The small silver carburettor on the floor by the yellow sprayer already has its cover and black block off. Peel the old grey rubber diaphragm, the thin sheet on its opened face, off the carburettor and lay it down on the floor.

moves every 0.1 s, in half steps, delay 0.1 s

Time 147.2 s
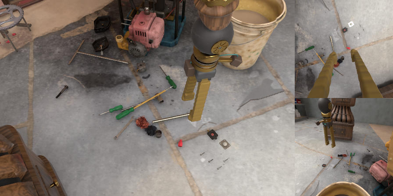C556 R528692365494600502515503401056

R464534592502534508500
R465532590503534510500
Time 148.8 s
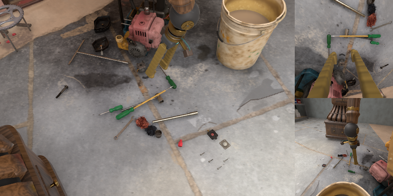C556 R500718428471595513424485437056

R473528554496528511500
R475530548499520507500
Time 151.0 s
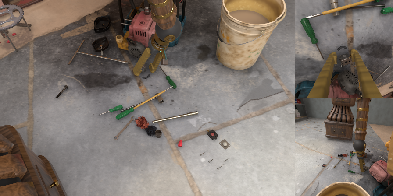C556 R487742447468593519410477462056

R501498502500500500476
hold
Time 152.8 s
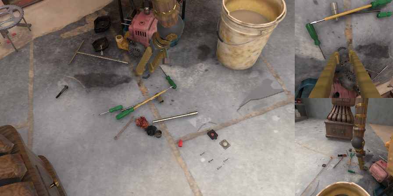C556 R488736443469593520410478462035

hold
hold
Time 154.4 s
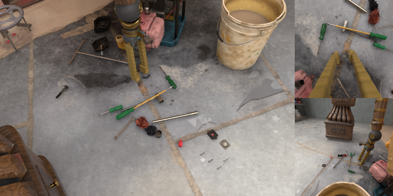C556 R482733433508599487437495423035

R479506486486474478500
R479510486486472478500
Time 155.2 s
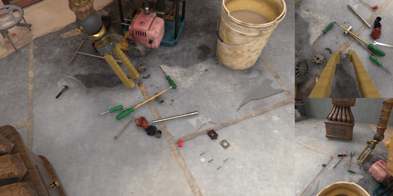C556 R475737428543588479469493405035

R495516498
R497514499499498498500
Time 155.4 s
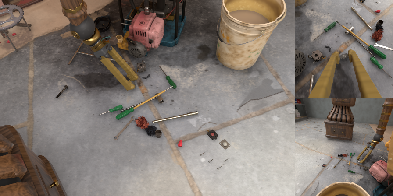C556 R473740427551584480477491403035

R500508500
R500504500
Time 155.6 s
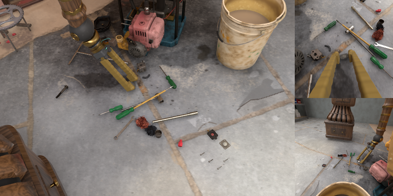C556 R473742427551584480477491403035

hold
hold
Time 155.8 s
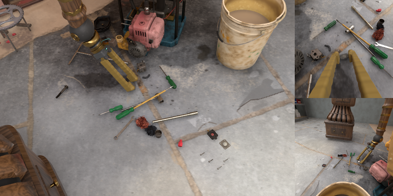C556 R473742427551584480477491403035

R502500499500500500518
hold
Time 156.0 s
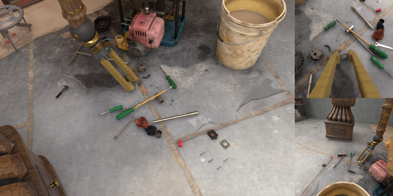C556 R473742427551584480477491403035

hold
hold
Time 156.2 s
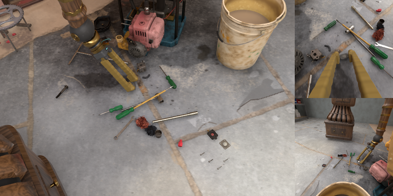C556 R473742427551584480477491403036

hold
hold
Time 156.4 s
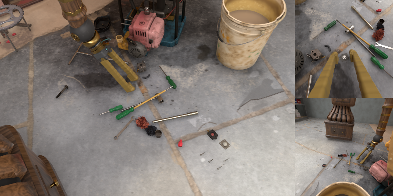C556 R473742427551584480477491403049

hold
hold
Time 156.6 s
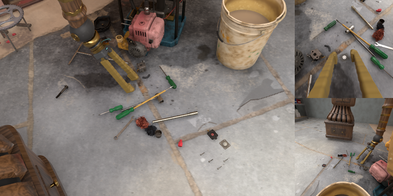C556 R473742427551584480477491403053

R500496500
R499484498
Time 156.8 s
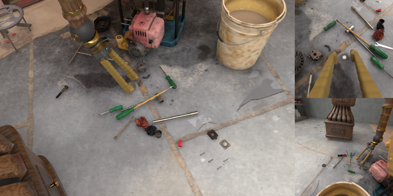C556 R473742427551584480477491403053

R499466498500500500526
R499438494
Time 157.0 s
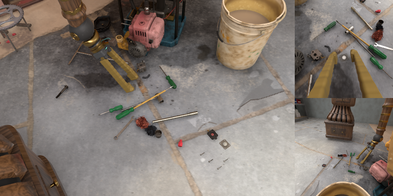C556 R473740427551584480477491403053

R499416485
R499406476
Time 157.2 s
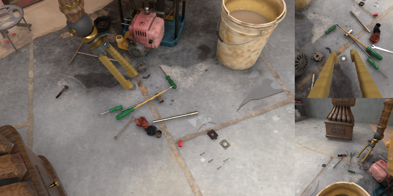C556 R473732426551584481478491403054

R498412470
R499434476
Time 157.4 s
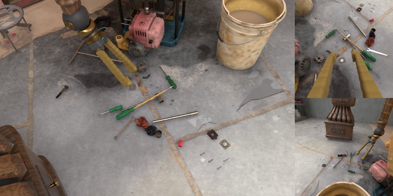C556 R473722423551584481478492403066

R501458484
R500482491
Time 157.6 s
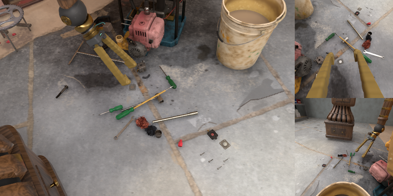C556 R473716421551584481478492403079

R499494498
hold
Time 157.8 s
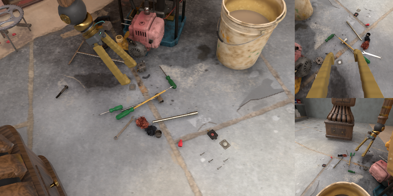C556 R473714420551584481478491403079

hold
hold
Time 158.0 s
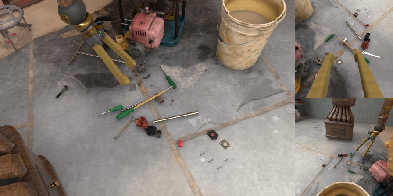C556 R473714420551584480477491403079

hold
hold
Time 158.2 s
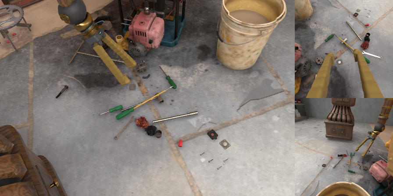C556 R473714420551584480477491403079

hold
hold
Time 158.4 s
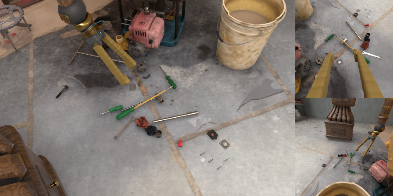C556 R473714420551584480477491403079

hold
hold
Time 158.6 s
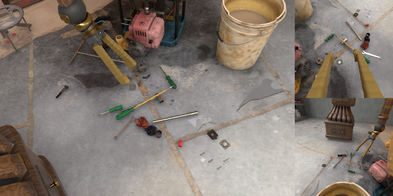C556 R473714420551584480477491403079

hold
hold
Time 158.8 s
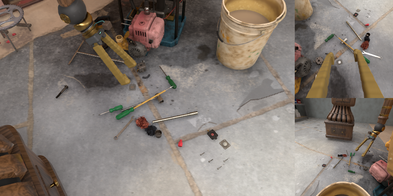C556 R473714420551584480477491403079

hold
hold
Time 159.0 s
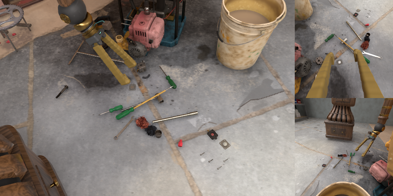C556 R473714420551584480477491403079

hold
hold
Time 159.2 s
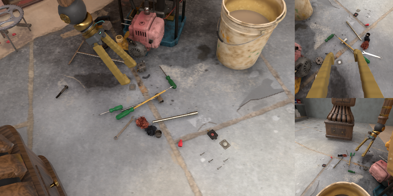C556 R473714420551584480477491403079

done
